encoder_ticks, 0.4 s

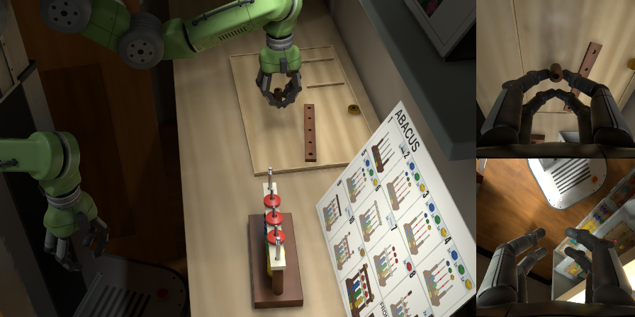R joints -8 -68 34 128 142 115 87, 168 -185 42, 0 0 -100, 46 89 0, 30, tips 18 -23 146, 18 23 147, -18 23 147, -18 -23 147. L joints 20 -21 62 69 54 -141 -121, 434 332 92, 1 1 -100, 90 43 1, 15, tips 18 15 146, 18 -15 146, -18 -6 146, -18 6 146. Torso joints 708. Base. Camera 721 -854 982, -24 71 -66, 96 29 -4
1954,1279,2433,3499,3662,3355,3042,30,18,-23,146,18,23,147,-18,23,147,-18,-23,147,2280,1807,2757,2830,2661,448,673,15,18,15,146,18,-15,146,-18,-6,146,-18,6,146,708,0,0,2048

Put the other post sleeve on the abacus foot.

1956,1279,2433,3499,3663,3354,3040,30,18,-23,147,18,23,147,-18,23,147,-18,-23,147,2080,1770,2938,2721,2738,358,929,1,18,9,145,18,-6,144,-18,0,144,-18,0,144,708,0,0,2048
